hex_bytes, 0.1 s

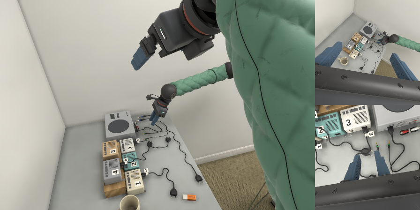R -38 669 837, -45 88 -11, -27 -1 96, 32. L 8 116 364, -41 63 67, 79 -12 60, 110. Camera 840, -1 55 83, 100 1 0

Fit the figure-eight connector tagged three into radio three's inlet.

done
